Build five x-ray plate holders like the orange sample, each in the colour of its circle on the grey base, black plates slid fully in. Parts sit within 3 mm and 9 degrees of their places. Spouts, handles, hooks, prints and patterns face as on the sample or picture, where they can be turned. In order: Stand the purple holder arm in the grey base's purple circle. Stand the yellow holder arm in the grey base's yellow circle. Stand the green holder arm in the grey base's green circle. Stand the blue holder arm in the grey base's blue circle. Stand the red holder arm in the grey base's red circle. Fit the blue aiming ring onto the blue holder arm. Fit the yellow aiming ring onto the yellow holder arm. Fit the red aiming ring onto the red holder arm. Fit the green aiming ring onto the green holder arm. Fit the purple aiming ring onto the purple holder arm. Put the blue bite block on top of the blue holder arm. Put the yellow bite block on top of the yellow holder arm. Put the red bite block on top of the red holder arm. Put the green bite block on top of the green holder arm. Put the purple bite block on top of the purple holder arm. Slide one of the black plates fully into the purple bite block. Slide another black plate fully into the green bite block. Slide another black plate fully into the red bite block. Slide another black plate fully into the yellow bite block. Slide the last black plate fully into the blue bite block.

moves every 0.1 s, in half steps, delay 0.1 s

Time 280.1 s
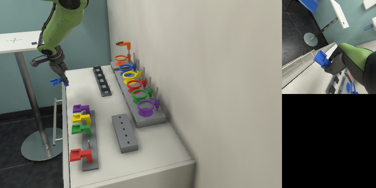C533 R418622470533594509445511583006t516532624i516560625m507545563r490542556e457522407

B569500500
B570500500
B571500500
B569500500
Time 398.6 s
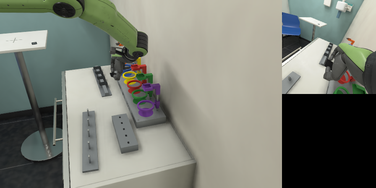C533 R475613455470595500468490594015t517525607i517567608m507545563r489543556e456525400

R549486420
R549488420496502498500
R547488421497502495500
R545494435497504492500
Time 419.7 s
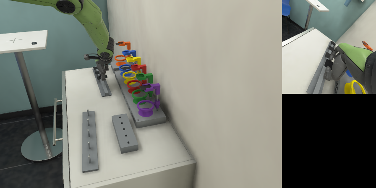C533 R455635492500600500471500596015t517525607i518567608m506545563r490542556e448530429

B500500464
B500500477
hold
R496498505499500498500
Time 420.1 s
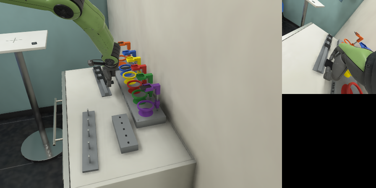C533 R464635479499600501480499598015t517525607i518567608m506545563r490542556e451530417

hold
hold
hold
R500498497500500500500
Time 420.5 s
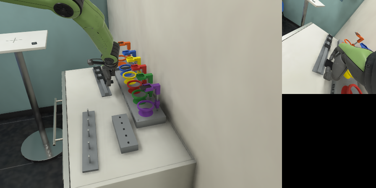C533 R463635480500600500479500598015t517525607i518567608m506545563r490542556e451530417

R505494494498496504500
R512490486497492507500
R521484478495490511500
R524478468493488515500
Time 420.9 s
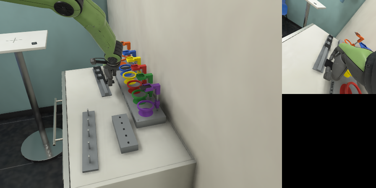C533 R465633478496600498475501597015t517525607i518567608m506545563r490542556e451529418

R528472463493488515500
R530468459493488515500
R532464458495490513500
R532460456496494515500
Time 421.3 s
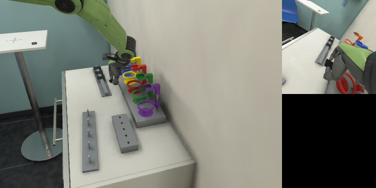C533 R471627469486599493467502594015t517525607i518567608m506545563r490542556e451527420

R535458449498496514500
R539454444499496513500
R541450440501498512500
R541450440501500509500
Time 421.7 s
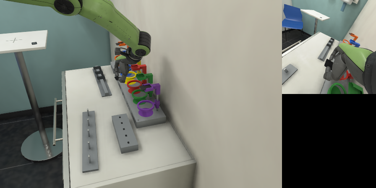C533 R479617458476597491463500593015t517525607i518567608m506545563r490542556e451528418

R541462450501504502500
R539474465501506494500
R531488486501506492500
R520500501503506491500
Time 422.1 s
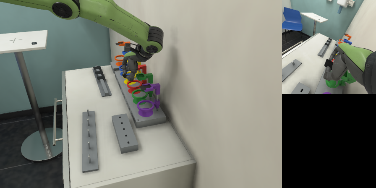C533 R488610449476597493466498594015t517525607i518567608m506545563r490542556e451530415

R511504505
hold
hold
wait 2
R502502503502502499500i501493497r500501500
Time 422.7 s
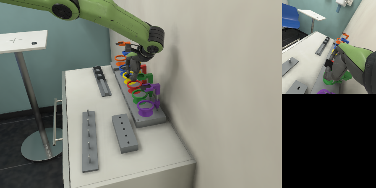C533 R490610449479598495468498595015t517525607i518567608m506545563r490542556e451530415

R505502504502502496500
R508502504502502496500
R508504504501502494500
R505508504499504496500
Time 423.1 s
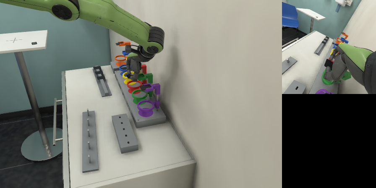C533 R492611450482598497470498595015t517525607i518567608m506545563r490543556e451531415

R504508502499504496500
R504506502
R505502504500502497500
R507500503502500496500
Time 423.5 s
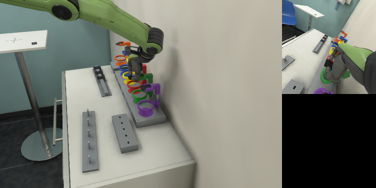C533 R493612451484599497472499596015t517525607i518567608m506545563r490543556e451531415

R508498501502500496500
R507496503500500497500
R507496503500500497500
R507496503500500497500
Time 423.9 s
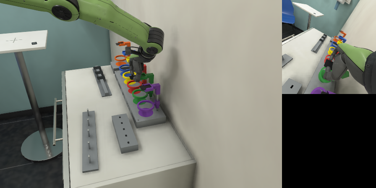C533 R494612451487599498472499596015t517525607i518567608m506545563r490543556e451531415

R508498501501500494500
R509498503501500494500
R512500504501500494500
R512500504501500494500
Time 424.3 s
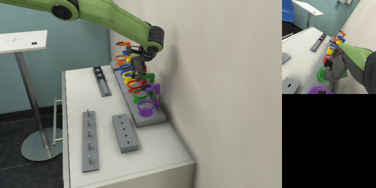C533 R496612452490599498472499596015t518525607i518567608m506545563r490543556e451531415

R512500504501500494500
hold
hold
R503500500
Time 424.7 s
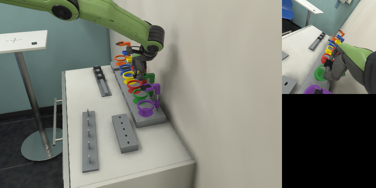C533 R498612452493600499472499596015t518525607i518567608m506545563r490543556e451531415

hold
hold
R497502500498500501500t498507497i501491495
R493502497498500504500t499509496i502489494
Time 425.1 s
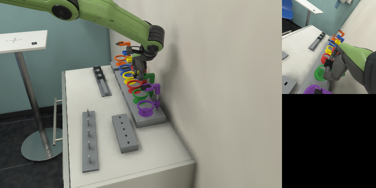C533 R498612452494600499472499596015t518525607i518567608m506545563r490543556e451531415

R491504497498500504500i502488494
R489506498498500504500t499508497i501490496
R492504499t500503499i500497499
R494502499t500499500i500501500
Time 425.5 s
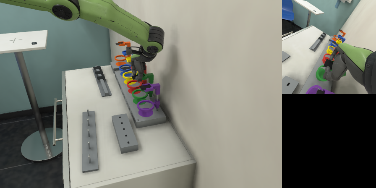C533 R496613452491600497472500596015t518525607i517567608m506545563r490543556e451530415

Rt500497500i500502500
R497500500501500502500t500496500i500504500
R492500499500500503500t499498500i499504500m500499504r500499503
R489500498498500504500t499506499i500495500m500499511r500497510
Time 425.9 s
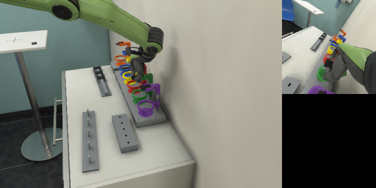C533 R496613452490599497472500596019t518523607i517569608m506545563r490543556e451531415

R489500498498500504500t500506499i501495500
R491500497498500504500i501495500
R493500497500500503500t500501499i500498499
R497500500t501505498i501494497m500500499r500500499
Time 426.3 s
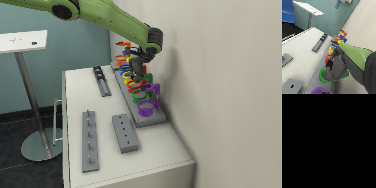C533 R494613451487599496472500596015t517525607i518567608m506544573r490540565e451530415

R501498502t501509496i502490495m500500497r500500497
R504494502500500497500t501511496i502489495
R507492503t501512496i502488495m500500497r500500497
R508492501500500497500m500500497r500500497
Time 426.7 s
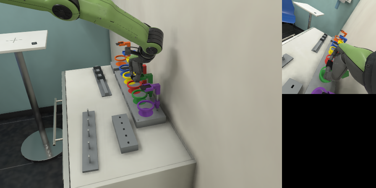C533 R494613451487599496472500596014t517526607i517566608m506544571r490540563e451530415

R509494503501500494500m500500497
R512498504503500493500m500500497r500500497
R512500504503500493500
R514500502501500492500m500500497r500501497
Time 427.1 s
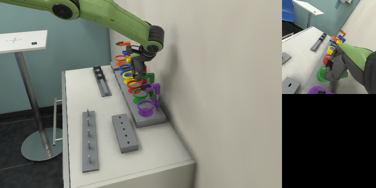C533 R496612452491600497472500596014t518525607i518566608m506544567r490540559e451530415

R515500504501500492500
R516498506503500493500m500500497
R507500503502500499500m500501498r500501499
R496500498500500503500
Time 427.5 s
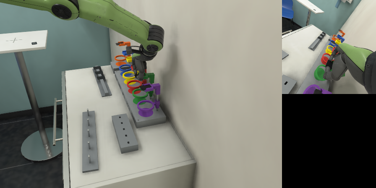C533 R499612453495600499471500596014t518525608i518566608m506544564r490541557e451530415

R492502496498500504500
R492502499498500504500t500509496i502491496r500501499
R494500499t500503499i500497499r500501500
Rt500499500i500501500r500499500
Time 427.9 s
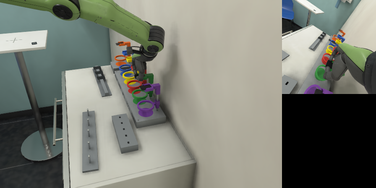C533 R497612452492600498471500596015t518525608i518566608m506545563r490542556e451530415

Rt500497500i500502500r500499501
Rt500496500i500504500
Rt499496500i499506500m500499503r500499503
Rt499498499m500500506r500499505
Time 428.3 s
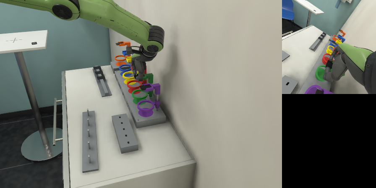C533 R497612452492600498471500596019t518523608i518568608m506545563r490542557e451530415

Rt499500499i499502499m500500506r500499506
Rm500500506r500499506
Rm500499505
Rm500499504
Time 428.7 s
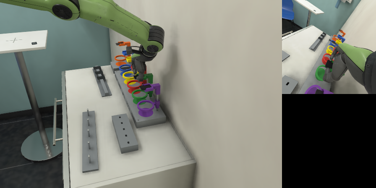C533 R497612452492600498471500596022t517521607i517572608m506544571r490540564e451530415

Rr500500501
hold
hold
R497498500500500503500
R493494497501498504500
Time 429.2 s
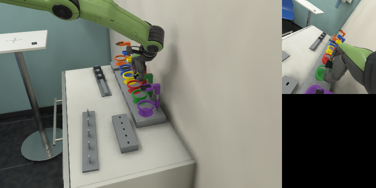C533 R497612452492600498471500596021t517521607i517572608m506543574r490540566e451530415

R489488498500496507500
R488486496499496508500t500498500i500502500
R489486498499496508500
R492490499
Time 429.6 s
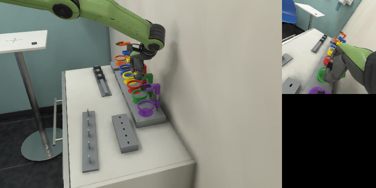C533 R495610451487599497469499595023t517520607i517573608m506543574r490540566e451530416

R494494499500498503500
hold
hold
hold
B500500505
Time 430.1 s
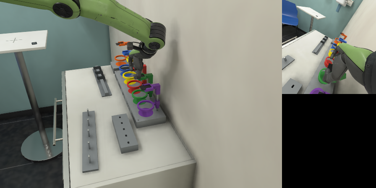C533 R494609451485599496468498595024t517519607i517574608m506543574r490540566e451530416

B500500519
B500500537
R499500506 B500500552
R497500507 B500500558
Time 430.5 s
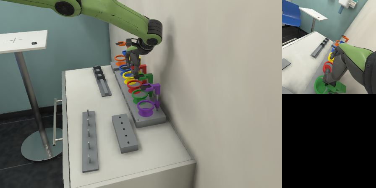C533 R490609463485599496461498592024t517519607i517574608m506543574r490540566e449530423

B500500555
B500500543
B500500525
R501498494
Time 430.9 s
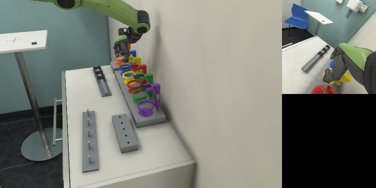C533 R477609489486599493447499585024t517519607i517574608m506543574r490540566e443530444

R503500493
R502500496
hold
hold
